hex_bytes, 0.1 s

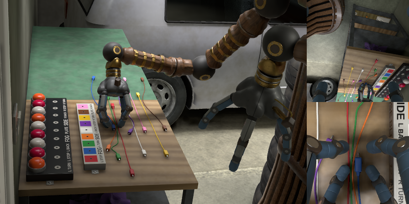R -71 852 1636, 11 85 -52, -81 38 44, 50, tips 0 -34 179, 34 0 178, -1 36 180, -36 1 180. L 286 563 1050, -9 98 19, -35 15 -93, 195, tips 0 110 179, 110 0 179, 0 -110 179, -110 0 179. Base. Camera 885, 4 42 91, 100 -10 0

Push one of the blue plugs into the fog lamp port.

8218218008048097FEC0A800800800800800800800800800800800800800800800800800800000800800800800800800800800800800800800800800800
